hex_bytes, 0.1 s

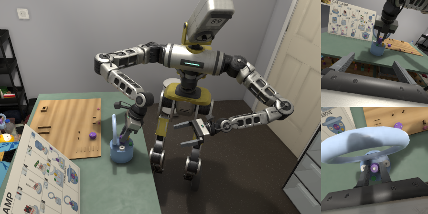R -104 685 760, -40 91 -8, -18 0 98, 27. L 145 670 777, -96 21 -19, -20 1 98, 110. Base. Camera 798, 5 56 83, 100 -9 0

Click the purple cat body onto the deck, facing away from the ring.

7F37FE8237EB7ED7F8FD1800800800800800800000800800800
